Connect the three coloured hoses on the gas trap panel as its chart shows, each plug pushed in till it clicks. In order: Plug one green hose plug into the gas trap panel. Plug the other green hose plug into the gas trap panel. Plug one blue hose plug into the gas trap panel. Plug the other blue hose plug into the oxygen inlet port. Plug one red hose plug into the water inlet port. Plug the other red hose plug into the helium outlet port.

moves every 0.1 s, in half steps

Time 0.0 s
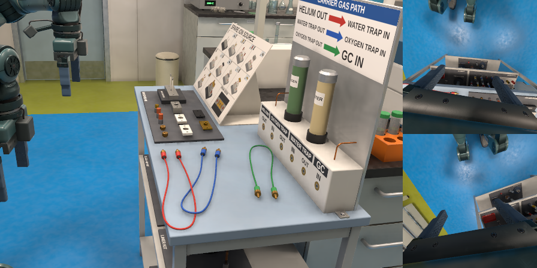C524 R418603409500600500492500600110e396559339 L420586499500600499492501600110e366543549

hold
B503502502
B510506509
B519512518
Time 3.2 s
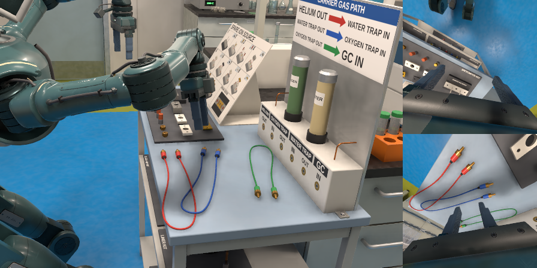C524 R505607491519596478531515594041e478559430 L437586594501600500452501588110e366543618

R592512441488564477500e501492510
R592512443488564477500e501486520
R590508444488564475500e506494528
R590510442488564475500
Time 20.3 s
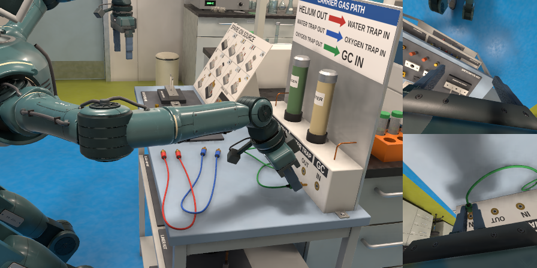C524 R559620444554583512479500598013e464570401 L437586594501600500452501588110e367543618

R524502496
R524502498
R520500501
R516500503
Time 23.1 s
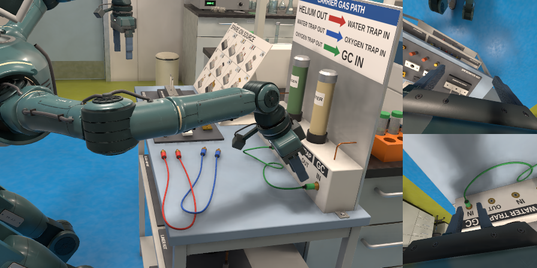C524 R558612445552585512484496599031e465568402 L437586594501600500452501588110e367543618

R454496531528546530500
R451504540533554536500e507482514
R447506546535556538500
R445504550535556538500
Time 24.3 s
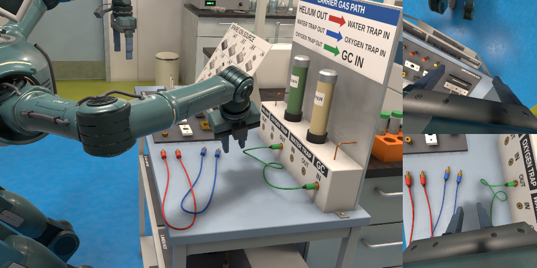C524 R524613477509588548596480519031e464568400 L437586594501600500452501588110e367543618

R465502543532554534500e485514481
R469510542524540526500e491518487
R475518542515524517500e500508498
R487530539507512508500
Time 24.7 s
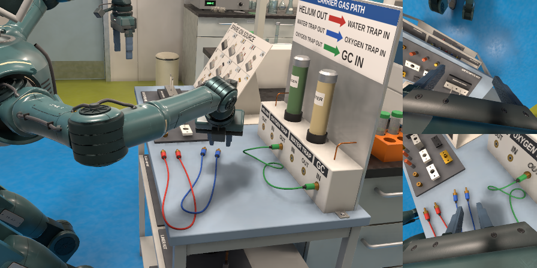C524 R517615486509579560599499486031e462571398 L437586594501600500452501588110e367543618

R498536534502504502500
R502528522
R503514512
R500506504
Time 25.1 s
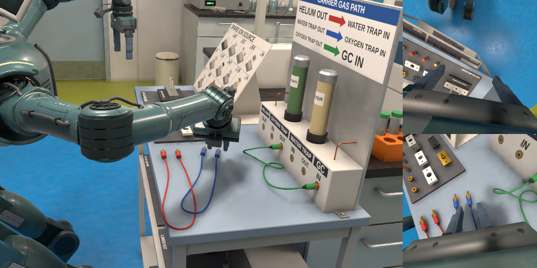C524 R516621492510579561599500484031e464571400 L437586594501600500452501588110e367543618

hold
hold
hold
hold
R501510510500500500492
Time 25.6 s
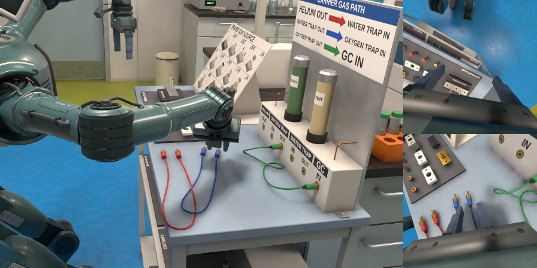C524 R516621492510579561599500484031e464571400 L437586594501600500452501588110e367543618

R502524522
R502530526
R504530526
R504526522
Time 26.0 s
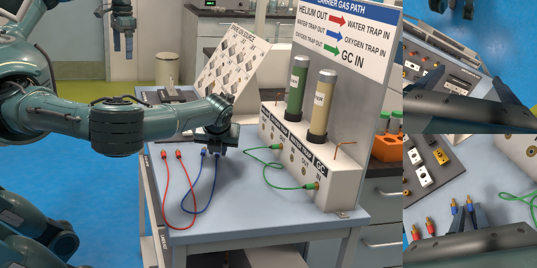C524 R517628498510579561599500484023e468571405 L437586594501600500452501588110e367543618

R501522516
R501512510
hold
R500504502
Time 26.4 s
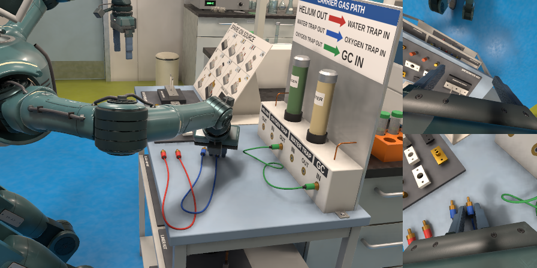C524 R517630499510579561599500484023e469571406 L437586594501600500452501588110e367543618

R500504502500500500477
hold
hold
hold
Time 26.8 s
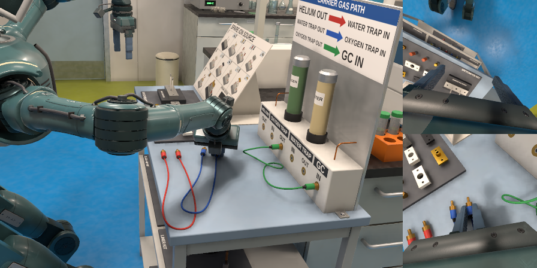C524 R517629499510579561599500484012e469571406 L437586594501600500452501588110e367543618

hold
hold
R500482500
R502456498
R509430489500502500500
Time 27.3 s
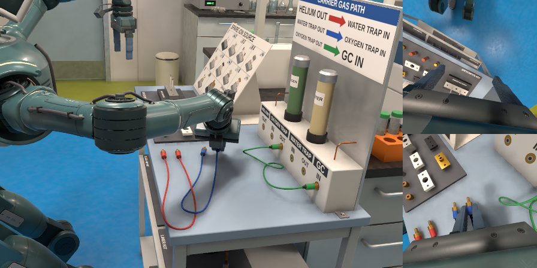C524 R517625499510579561599500484012e469570406 L437586594501600500452501588110e367543618

R516426475500508500500
R527450460500532500500e478484477
R540478447498556500500e476492474
R549494430498568502500e476512470
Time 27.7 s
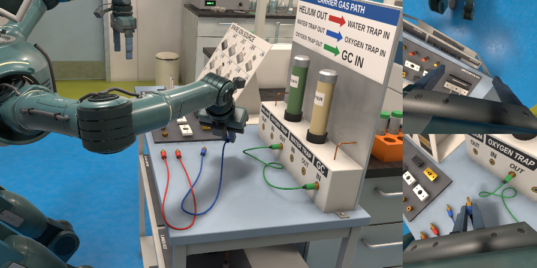C524 R523614491524579556592500461012e464568401 L437586594501600500452501588110e367543618

R558502418500572502500
R562504411500574500500
R560502410498574500500
R556502412498574502500
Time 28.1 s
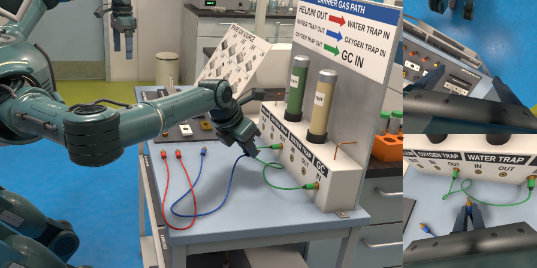C524 R538614469551580532552500415012e460571396 L437586594501600500452501588110e367543618

R553504420498570502500
R552510442498552500500
R552516466500530500500
R547522489500514500500
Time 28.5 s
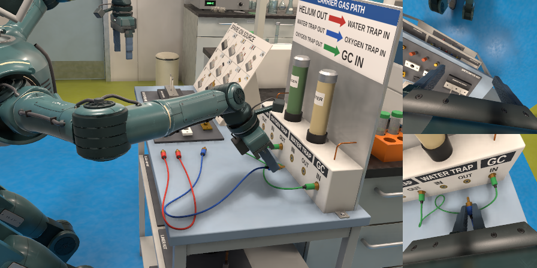C524 R549617458558580513521500402012e463570399 L437586594501600500452501588110e366543618

R542522503
R529514508
R514506505
R506502502
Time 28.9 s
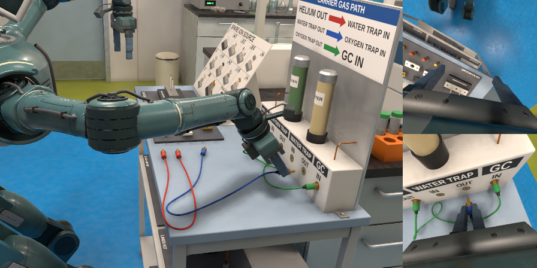C524 R555620459558580512521500402012e466569403 L437586594501600500452501588110e367543618

hold
hold
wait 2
R510500501
R518502505500498500500
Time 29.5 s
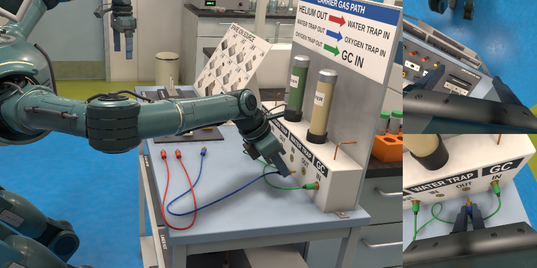C524 R556620459559580512521500402012e467569404 L437586594501600500452501588110e367543618

R521502507
R520500505
R518500505
R516500505502500498500
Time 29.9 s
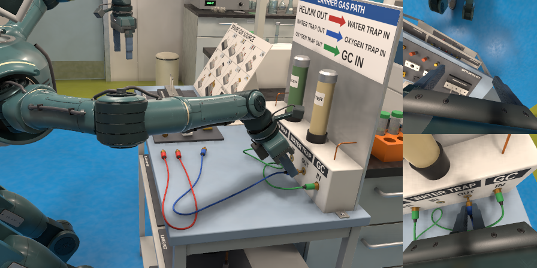C524 R560620460558580513522500402012e469568408 L437586594501600500452501588110e367543618

R518498503502500496500
R520500505502500496500
R524498506502500494500
R527498508501500492500
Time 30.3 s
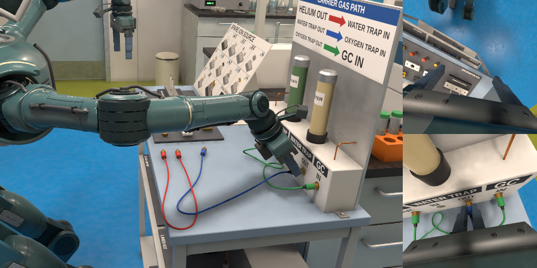C524 R562620461559579513521500402012e470568409 L437585594501600500452501588110e367543618

R533496508501500490500
R537496509503500490500
R531494508503500490500
hold
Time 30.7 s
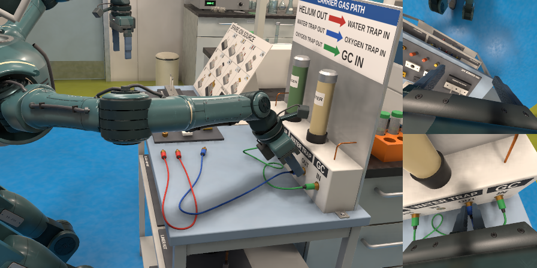C524 R564620461560579513521500402012e471568410 L436585594501600500452501588110e366543618

hold
hold
R521496507502500494500
R510498503502500498500
R502500502500500502500
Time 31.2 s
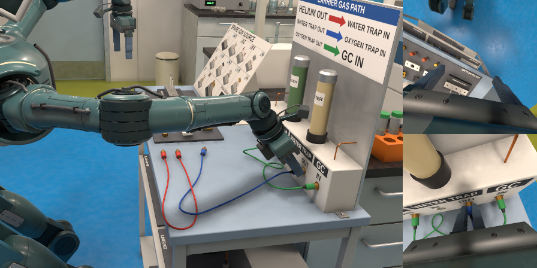C524 R564620461560579513521500402012e471568410 L437585594501600500452501588110e367543618

R496500502500500504500
R496502502
R496502502500498502519
hold
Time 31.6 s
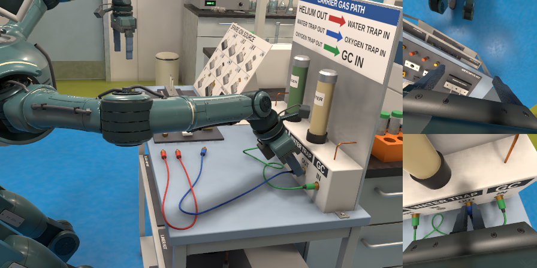C524 R564620461559579513521500402012e471568410 L437586594501600500452501588110e367543618

hold
hold
hold
hold
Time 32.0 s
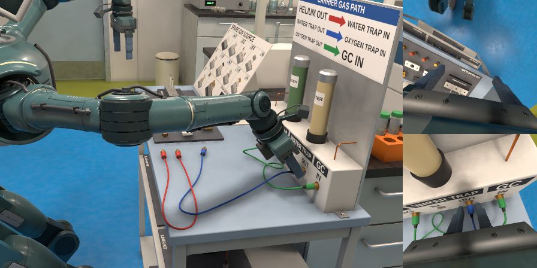C524 R563620461559580513522500402031e471568410 L437586594501600500452501588110e366543618

hold
hold
R498496498
R486482497
R472466496
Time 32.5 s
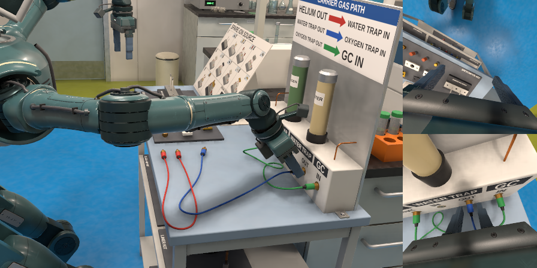C524 R562619461559580513522500402031e470568408 L437586594501600500452501588110e367543618

R458458501500496500500
R444462508500488500500
R430478525500466500500
R419494542500442500500
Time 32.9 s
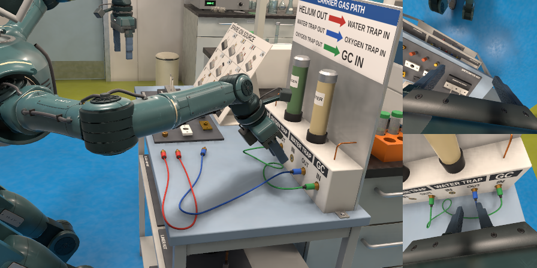C524 R552611462558580518529500404031e464569401 L437586594501600500452501588110e367543618

R409502552500430500500
R402506557500428500500
R394506559502426500500
R394506557502426500500
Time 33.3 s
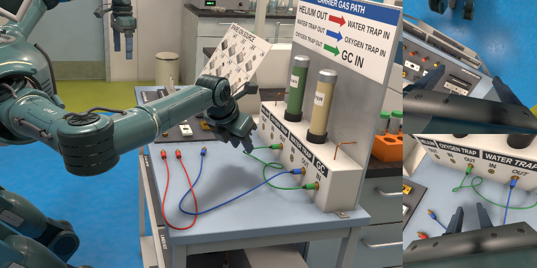C524 R528612476538579547577500437031e458574393 L437586594501600500452501588110e367543618

R401508553500428500500
R411510550500432500500e502492504
R431518547502450500500e509488509
R455524543502472500500e513496511
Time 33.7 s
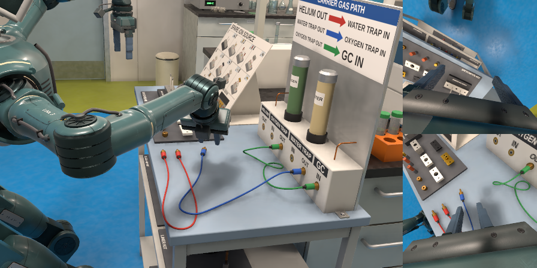C524 R509614487513579560598499479031e457574393 L437586594501600500452501588110e367543618

R478534536500488502500e519498519
R496534530
R503524520
R503514510
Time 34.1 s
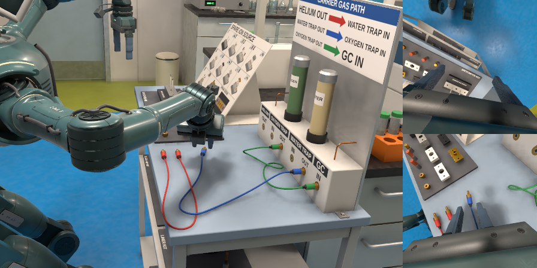C524 R506620493509579561599500485031e461573397 L437586594501600500452501588110e367543618

hold
hold
hold
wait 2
R501510512500500500492
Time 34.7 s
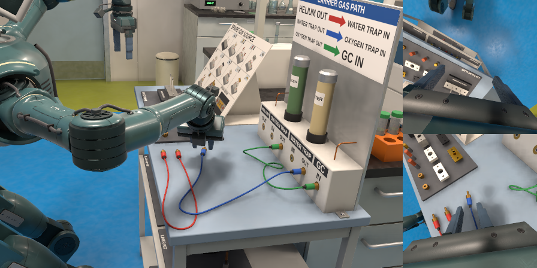C524 R507621494510579561599500484031e461573397 L437586594501600500452501588110e367543618

R502522522
R502528526
R502528526500502500500
R504524524
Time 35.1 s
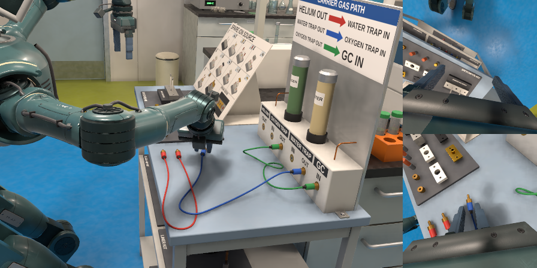C524 R507627499510579561599500484023e465573401 L437586594501600500452501588110e367543618

R503520516
R501510508
R500504502
hold
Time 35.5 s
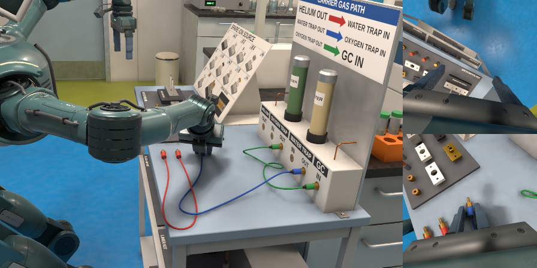C524 R507629501510579561599500483023e467573403 L437586594501600500452501588110e367543618

R500500500500500500477
hold
R500500502
hold
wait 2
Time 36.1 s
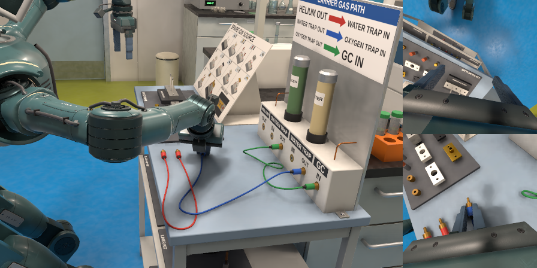C524 R507629501510579561599500484013e467573403 L437586594501600500452501588110e367543618

hold
hold
R500478498
R502456500
R512446505500508500500
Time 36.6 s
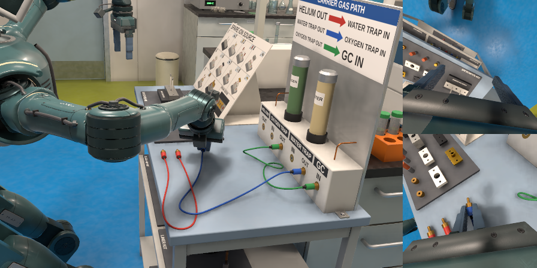C524 R508625501510579561599500483013e466572403 L437586594501600500452501588110e367543618

R525448510500520500500e503476508
R535466510500540500500e505472514
R541488509498558500500e510470521
R547498513500568500500
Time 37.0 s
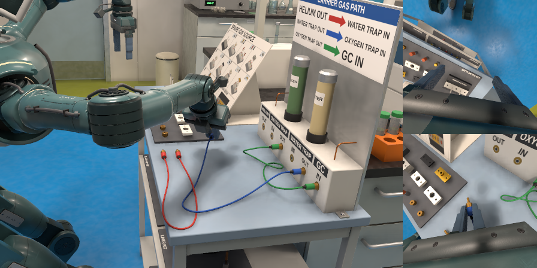C524 R515617503527579555590500456013e468566406 L437586594501600500452501588110e367543618

R553502512500570502500
R553504512500570502500
R553506510498572502500
R549506509498570500500e527470576
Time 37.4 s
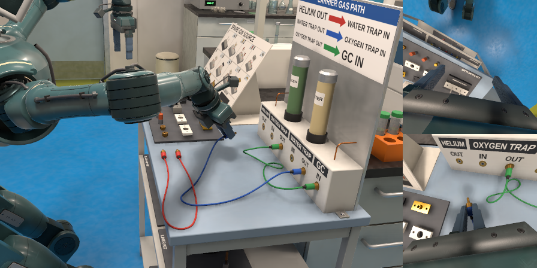C524 R526618506550580533555500417013e474560419 L437586594501600500452501588110e367543618

R545504507500564500500e523476577
R547504509502546500500e519488565
R549506511500526500500
R549508511500512500500
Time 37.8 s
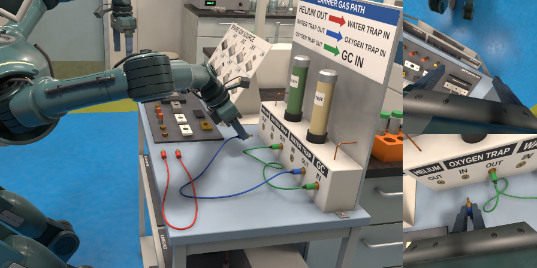C524 R536619507558580514524500403013e478557433 L437586594501600500452501588110e367543618

R541506511
R526504506
R514502503
hold
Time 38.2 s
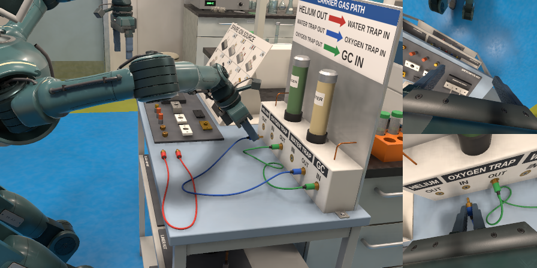C524 R544620509559580512521500402013e480558437 L437586594501600500452501588110e367543618

hold
hold
hold
hold
R510498501500500502500
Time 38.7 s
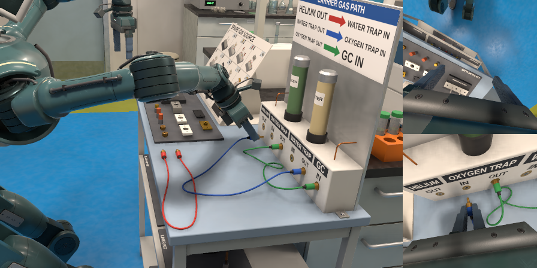C524 R544620509559580513521500402013e480558437 L437586594501600500452501588110e367543618

R522496502
R524498504500502500500
R522500504
R520498505
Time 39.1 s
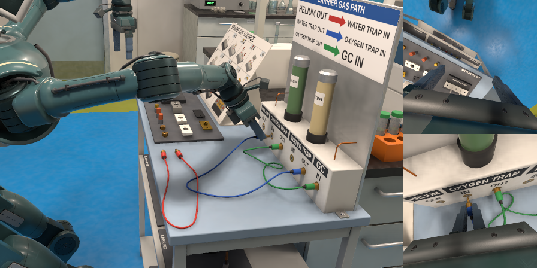C524 R549620510558581512520500402013e480559440 L437586594501600500452501588110e367543618

R518498503
R518498503502500498500
R520498503502500496500
R526498502501500492500
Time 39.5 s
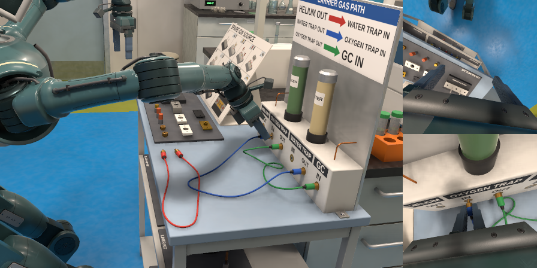C524 R552620511558580512521500402013e481560442 L437586594501600500452501588110e366543618

R530498502501502490500
R536496502503502490500
R542496503503502490500
R540496501
